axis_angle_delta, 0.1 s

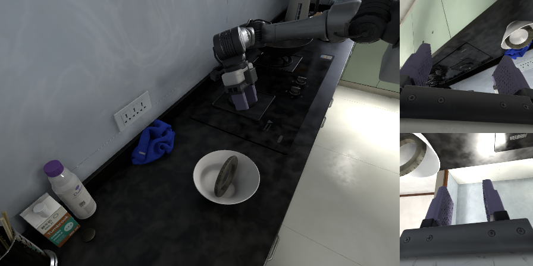R 360 -462 215, 13 43 -89, -99 8 -11, 46. L 450 -16 266, -6 -45 -89, 63 -71 32, 94. Base. Camera 901 -256 630, -59 -42 -69, -54 84 -5

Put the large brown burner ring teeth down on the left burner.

right position: 0.8 -0.1 -0.2; rotation: 0.60 0.54 -0.59 9.3
left position: 0.0 0.0 0.0
